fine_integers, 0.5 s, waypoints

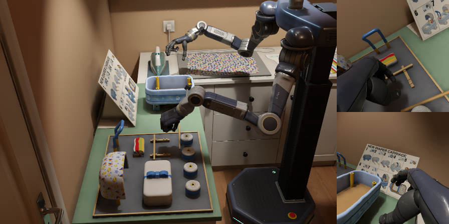R 548 -327 221, 27 55 -79, 91 13 40, 79, tips 15 0 125, 24 94 126, 6 94 125, -10 40 67, -22 39 60. L 601 237 105, 0 -21 -98, -100 0 0, 9, tips 15 -30 125, 15 -64 125, 6 -44 74, -10 -40 66, -21 -39 59. Base. Camera 603 1476 973, 0 -85 -53, -100 2 -3
54839,-32710,22098,-17440,-22587,-9612,7938,1510,-41,12480,2381,9397,12556,601,9397,12536,-998,4017,6657,-2163,3917,6005,60091,23715,10493,21119,-21035,2279,858,1488,-3009,12457,1545,-6363,12508,630,-4371,7438,-965,-4001,6579,-2132,-3918,5943,0,0,0

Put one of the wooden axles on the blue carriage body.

54822,-32777,22090,-17440,-22586,-9615,7979,1522,-71,12476,2386,9383,12558,604,9406,12534,-1002,4016,6666,-2089,3945,5951,56795,18435,8420,22088,-22878,-570,804,1486,-2969,12450,1540,-6310,12508,625,-4361,7437,-972,-4008,6521,-2112,-3919,5954,2,-3,-1
